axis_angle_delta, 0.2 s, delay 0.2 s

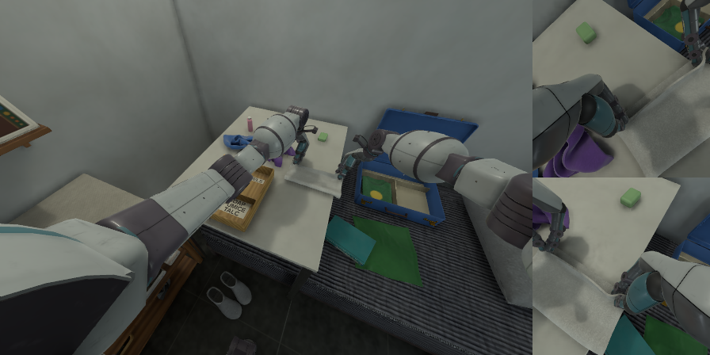R 861 -93 32, -49 25 -84, 87 16 -46, 0, tips 24 49 153, 37 64 155, 6 63 153. L 879 134 34, -48 4 -88, -85 22 47, 0, tips 16 -50 153, 29 -57 152, 5 -67 156. Base. Head 22 49. Camera 173 29 690, 61 25 -75, 37 -93 0

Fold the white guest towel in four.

right position: 0.2 0.0 0.2; rotation: -0.63 0.35 0.69 0.2; gripper: 2.6; thumb: -0.2 -1.5 0.0; index: -0.8 1.8 -0.1; middle: 0.0 1.7 0.2
left position: 0.0 0.0 0.2; gripper: 2.7; thumb: 0.6 1.6 0.1; index: 0.1 -2.8 0.2; middle: 0.0 -1.5 -0.2
